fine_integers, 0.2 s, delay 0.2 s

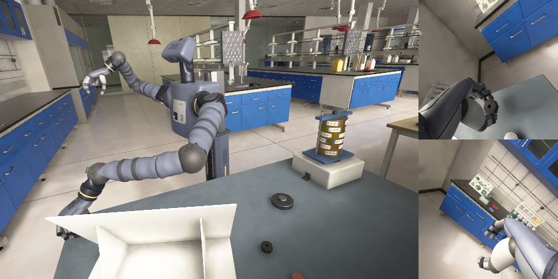R 420 -345 427, 26 -6 -96, 94 -20 26, 46, tips 15 16 125, 24 78 126, 6 78 125, -10 40 66, -22 39 60. L 676 200 42, 4 0 -100, -100 2 -4, 25, tips 16 -25 124, 24 -65 125, 7 -65 126, -10 -40 62, -21 -40 56. Base. Camera 634 919 574, -56 -74 -38, -78 62 -5
42041,-34477,42658,22712,18421,2448,4637,1543,1625,12453,2390,7765,12561,607,7759,12518,-975,3989,6586,-2154,3870,5968,67593,20021,4151,-21810,22238,-448,2537,1562,-2483,12413,2439,-6528,12512,660,-6511,12580,-991,-3996,6196,-2088,-3957,5606,0,0,0

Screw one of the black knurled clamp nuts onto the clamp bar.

41999,-34471,42659,22712,18419,2451,4647,1526,1591,12430,2386,7783,12562,603,7774,12515,-979,3983,6578,-2134,3864,5970,65994,22550,12285,-22546,21531,-404,1041,1769,-4875,11665,2227,-5426,12204,556,-5203,12071,-986,-4041,5778,-2094,-3981,5339,0,0,-4
